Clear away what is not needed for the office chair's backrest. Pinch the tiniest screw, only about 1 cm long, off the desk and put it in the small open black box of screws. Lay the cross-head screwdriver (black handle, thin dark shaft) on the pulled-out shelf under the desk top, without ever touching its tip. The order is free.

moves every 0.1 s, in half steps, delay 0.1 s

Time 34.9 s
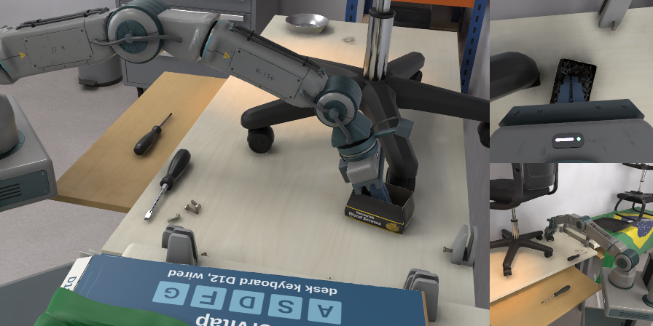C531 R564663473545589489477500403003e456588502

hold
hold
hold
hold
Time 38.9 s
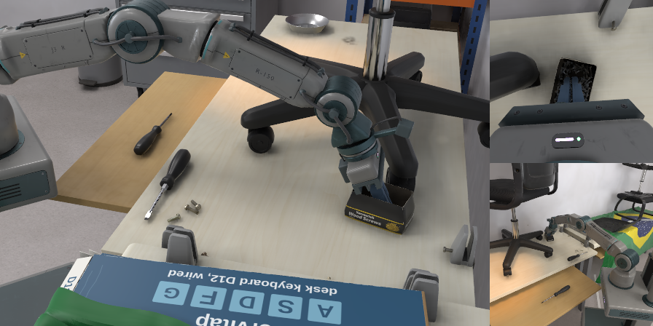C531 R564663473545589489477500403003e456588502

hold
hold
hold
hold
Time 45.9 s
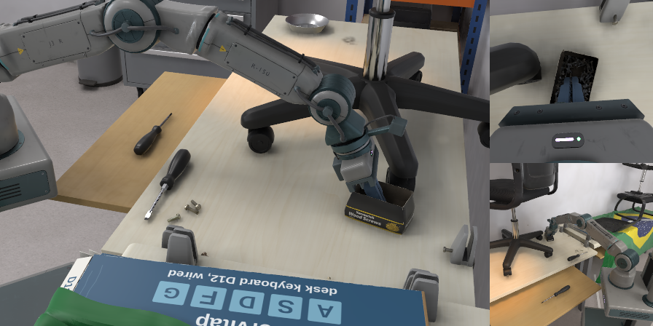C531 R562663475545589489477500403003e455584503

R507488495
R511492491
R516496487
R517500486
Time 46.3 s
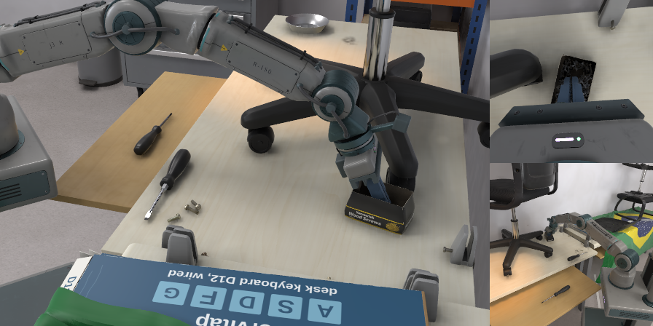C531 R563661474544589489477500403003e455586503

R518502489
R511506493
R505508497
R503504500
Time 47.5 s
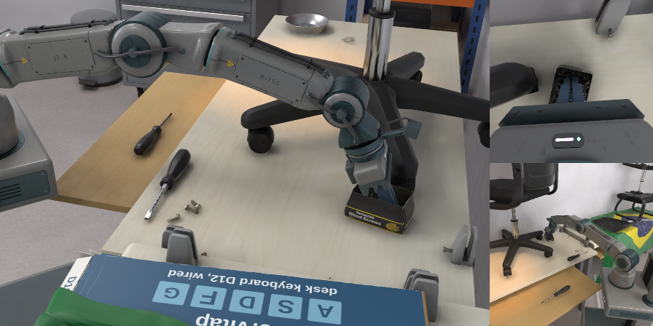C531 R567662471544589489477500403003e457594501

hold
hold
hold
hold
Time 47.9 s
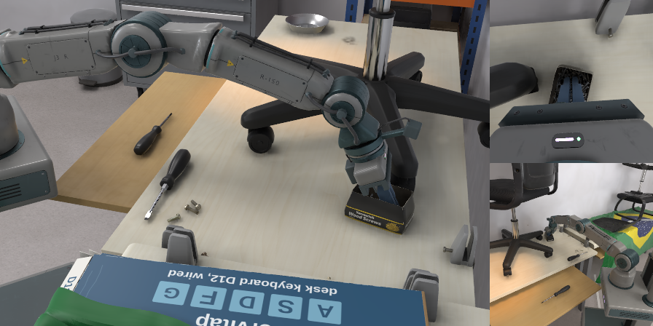C531 R567662471544589489477500403003e457594501

hold
hold
hold
hold
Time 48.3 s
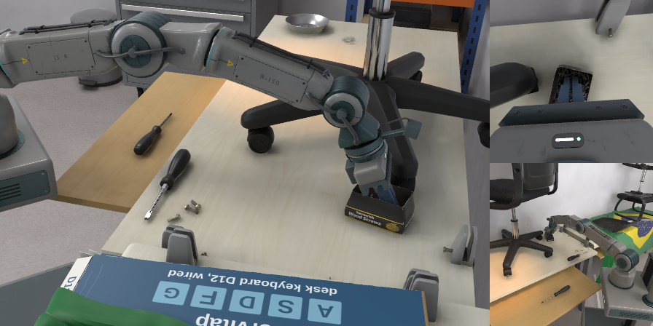C531 R567662471544589489477500403003e457594501

hold
hold
hold
hold
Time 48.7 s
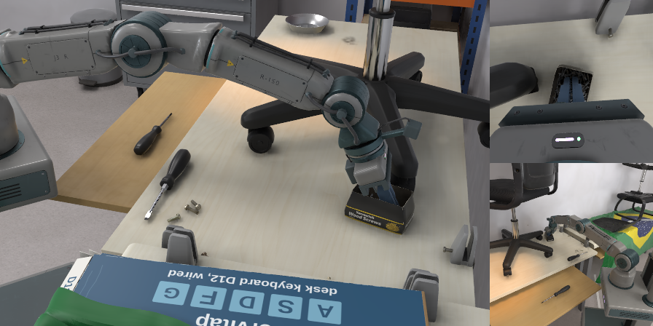C531 R567662471544589489477500403003e457594501

hold
hold
hold
hold
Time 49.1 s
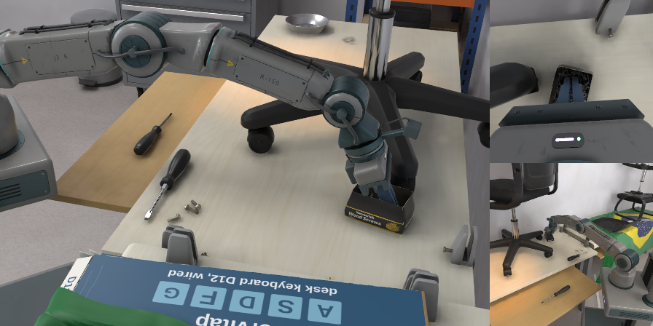C531 R567662471544589489477500403003e457594501

hold
hold
hold
hold
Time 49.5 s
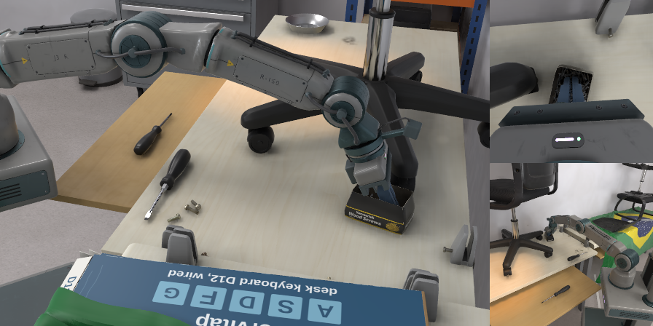C531 R567662471544589489477500403003e457594501

hold
hold
hold
hold
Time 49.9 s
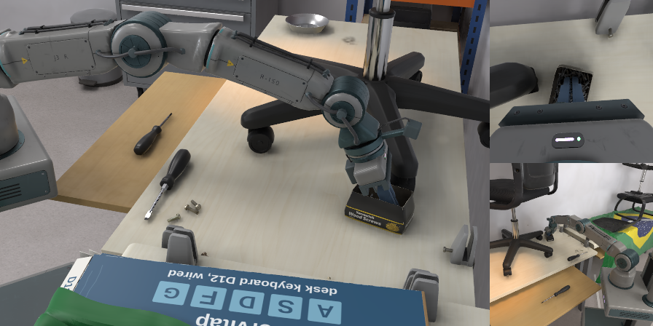C531 R567662471544589489477500403003e457594501

hold
hold
hold
hold
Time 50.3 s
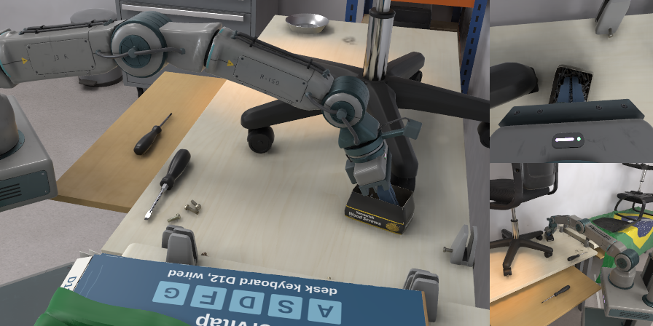C531 R567662471544589489477500403003e457594501

hold
hold
hold
hold
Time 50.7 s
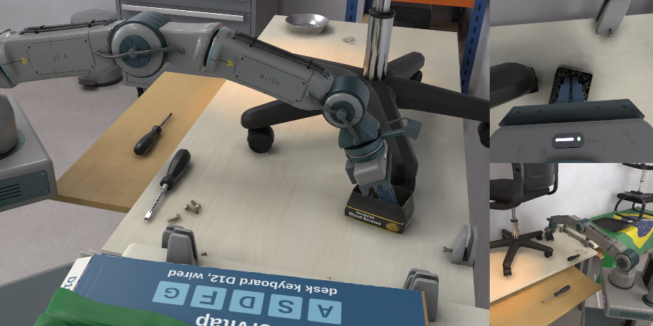C531 R567662471544589489477500403003e457594501

hold
hold
hold
hold
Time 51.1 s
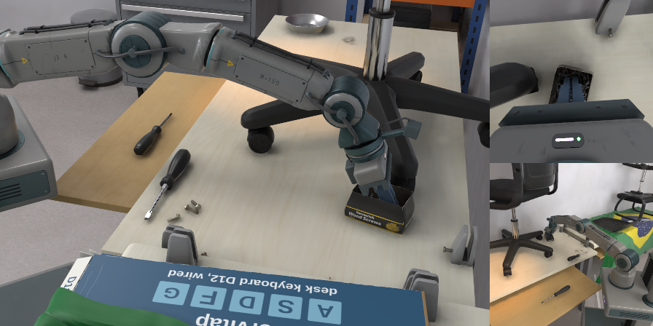C531 R567662471544589489477500403003e457594501

hold
hold
hold
hold
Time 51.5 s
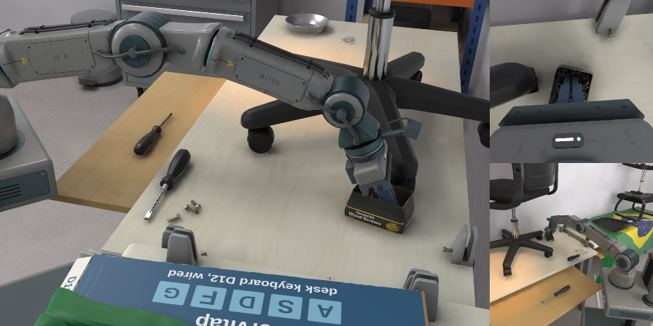C531 R567662471544589489477500403003e457594501

hold
hold
hold
hold
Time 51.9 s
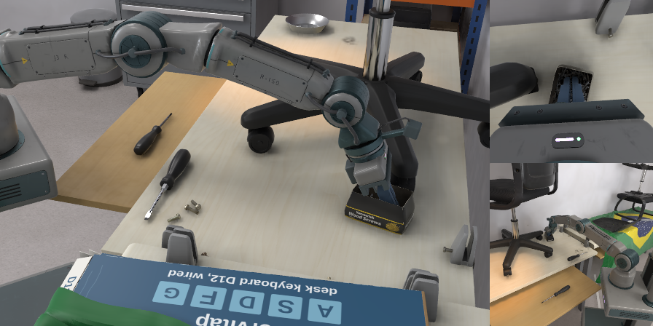C531 R567662471544589489477500403003e457594501

hold
hold
hold
hold
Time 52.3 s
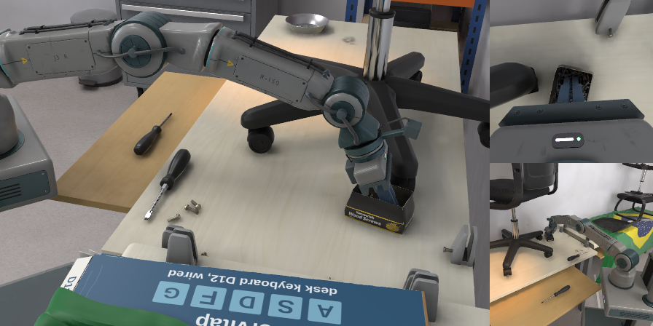C531 R567662471544589489477500403003e457594501

hold
hold
hold
hold
hold
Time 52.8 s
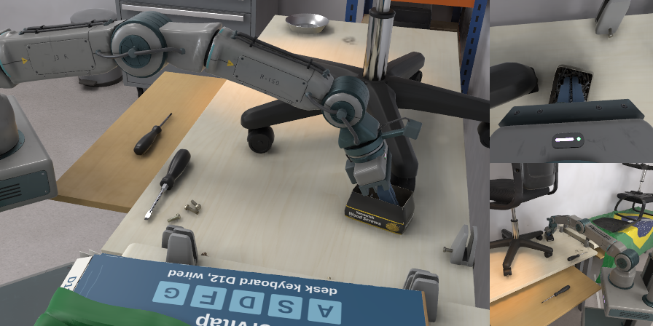C531 R567662471544589489477500403003e457594501

hold
hold
hold
hold
hold
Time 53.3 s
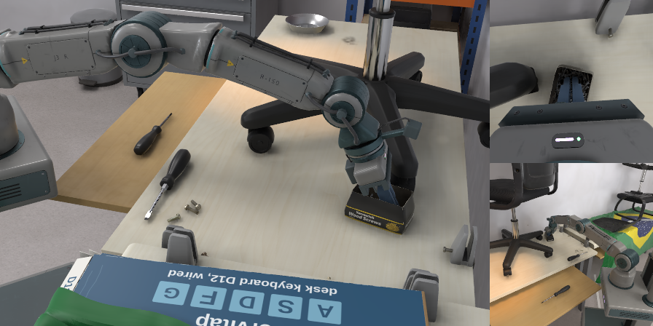C531 R567662471544589489477500403003e457594501

hold
hold
hold
hold
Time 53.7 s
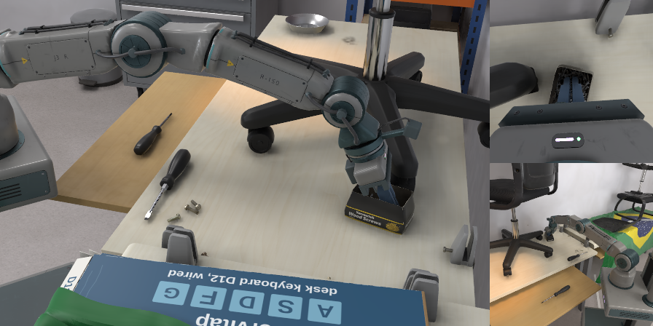C531 R567662471544589489477500403003e457594501

hold
R498502499
R498504499
R500504500
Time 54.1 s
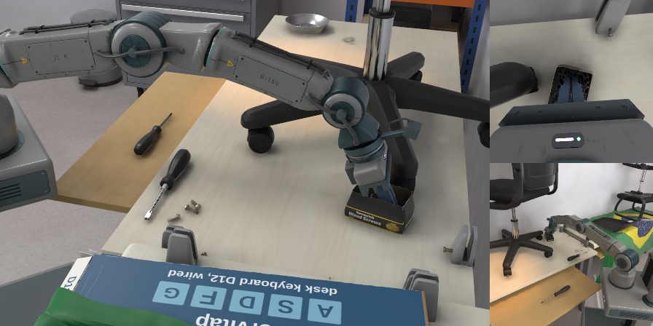C531 R567662471544589489477500403003e457594501

R500504500
R500504500
R500504500
R500504500
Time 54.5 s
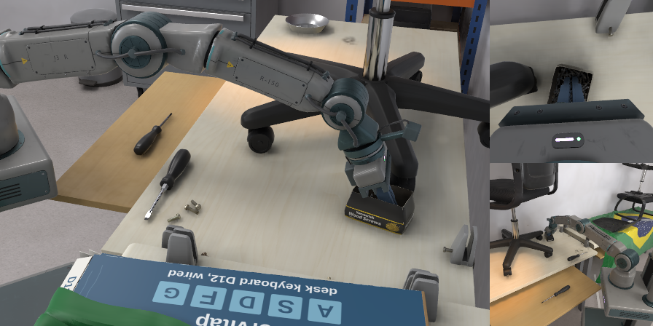C531 R567663471544589489477500403003e457594500

R500504500
R500500500
hold
hold
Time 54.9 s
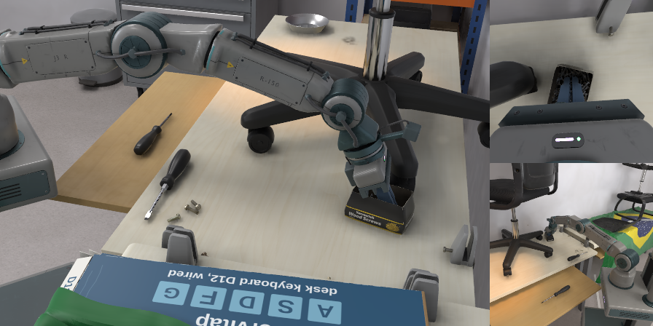C531 R567663471544589489477500403003e457594500

hold
hold
hold
hold
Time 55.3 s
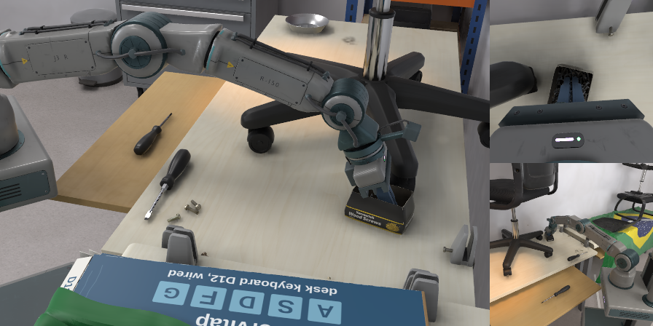C531 R567663471544589489477500403003e457594500

hold
hold
hold
hold
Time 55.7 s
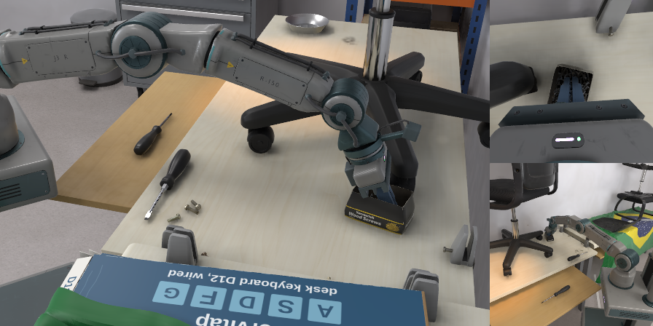C531 R567663471544589489477500403003e457594500

hold
hold
hold
hold
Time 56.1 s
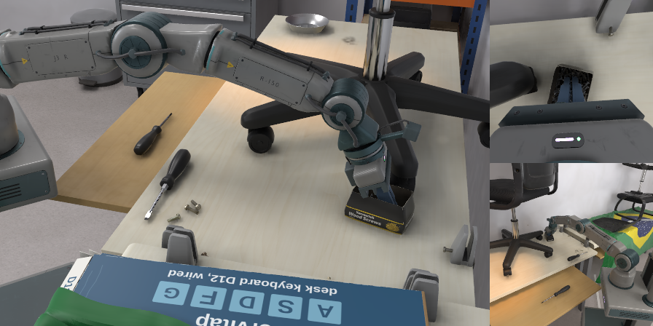C531 R567663471544589489477500403003e457594500

hold
R500500500500500500510
hold
hold
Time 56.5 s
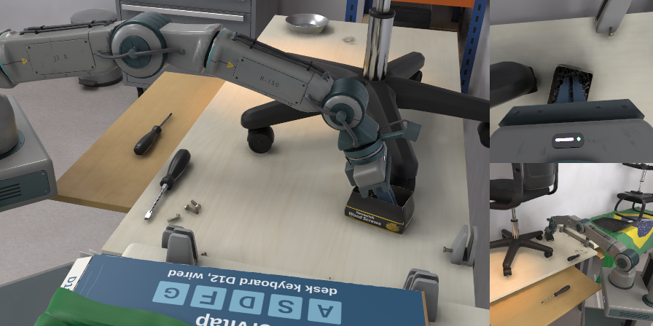C531 R567663471544589489477500403013e457594500

hold
hold
hold
hold
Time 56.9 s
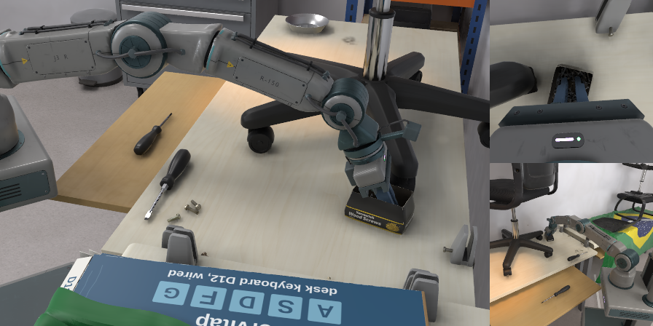C531 R567663471544589489477500403013e457594500

hold
hold
hold
hold
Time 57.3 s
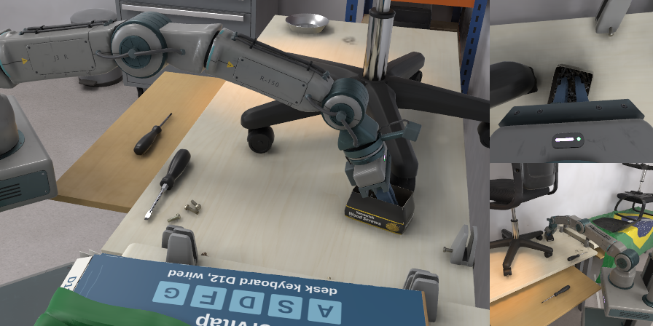C531 R567663471544589489477500403013e457594501

hold
hold
hold
hold
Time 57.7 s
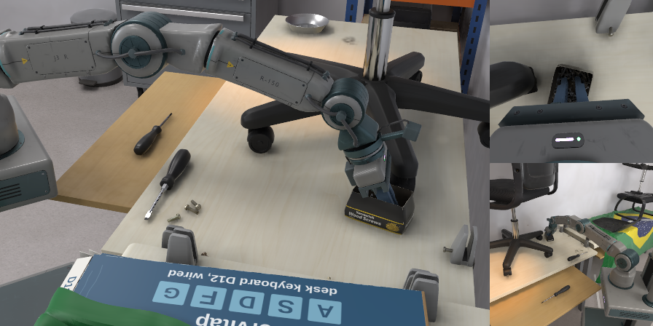C531 R567663471544589489477500403013e457594501

hold
hold
hold
hold
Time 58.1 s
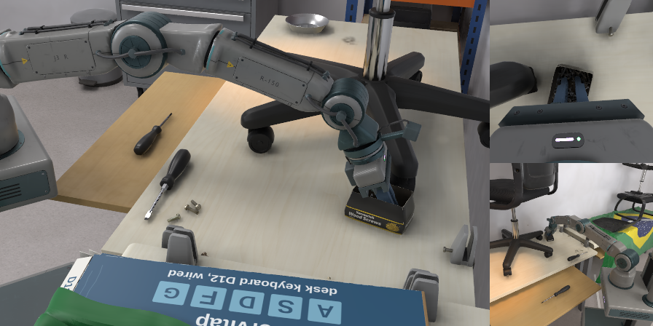C531 R567663471544589489477500403013e457594501

hold
hold
hold
hold
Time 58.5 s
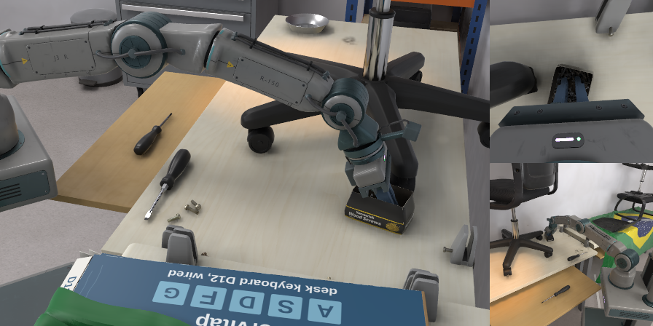C531 R567663471544589489477500403013e457594501

hold
hold
hold
hold
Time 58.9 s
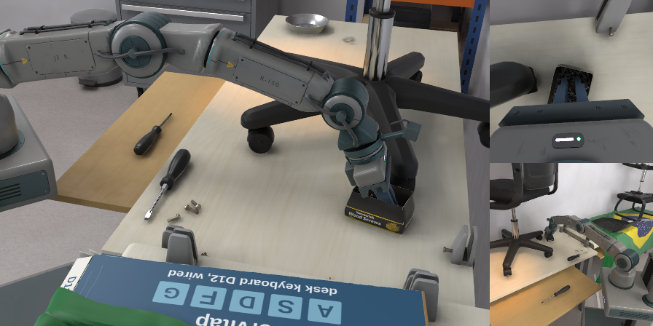C531 R567663471544589489477500403013e457594501

R496494502
R490484502
R485470505
R479458506
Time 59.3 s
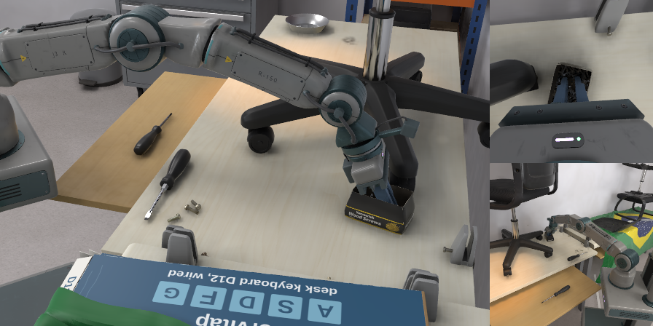C531 R565661471544589489477500403013e457591501

R471440507
R461428509500500500530
R446428514
R433438516500500500531
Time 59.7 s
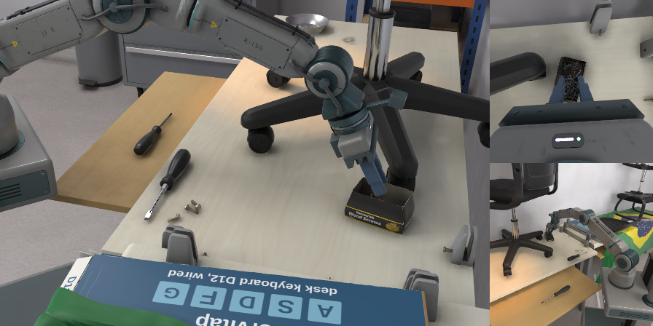C531 R559650473545589489477500403025e451576503

R421456519
R414472521499500502509
R418482522
R428486517502500501503
